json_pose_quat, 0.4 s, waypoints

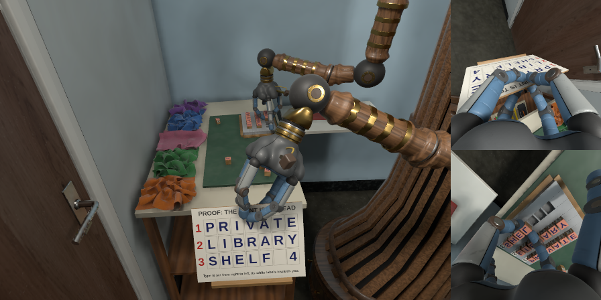R 491 -417 839, -1 1 -100, 100 6 -1, 19, tips 0 -19 179, 137 0 164, 0 19 179, -137 0 165. L 587 402 1028, 48 43 -76, 58 49 65, 4, tips 0 12 175, 11 0 175, 0 -12 176, -11 -1 176. Base. Camera 575 835 1484, 9 -83 -55, -100 -6 -8
{"right": {"position": [0.491, -0.417, 0.839], "rotation": [0.006, -0.685, -0.728, 0.002], "gripper": 0.019, "thumb": [0.000, -0.019, 0.179], "index": [0.137, 0.000, 0.164], "middle": [0.000, 0.019, 0.179], "ring": [-0.137, 0.000, 0.165]}, "left": {"position": [0.587, 0.402, 1.028], "rotation": [0.135, 0.393, 0.853, 0.317], "gripper": 0.004, "thumb": [0.000, 0.012, 0.175], "index": [0.011, 0.000, 0.175], "middle": [0.000, -0.012, 0.176], "ring": [-0.011, -0.001, 0.176]}, "base": [0.000, 0.000, 0.000]}

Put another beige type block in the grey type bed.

{"right": {"gripper": 0.020, "thumb": [0.000, -0.021, 0.179], "middle": [0.000, 0.020, 0.179]}, "left": {"position": [0.587, 0.402, 1.029], "rotation": [0.134, 0.393, 0.852, 0.318], "gripper": 0.000, "thumb": [-0.005, -0.009, 0.160], "index": [-0.024, -0.019, 0.144], "middle": [0.017, 0.026, 0.141], "ring": [0.022, 0.014, 0.148]}}
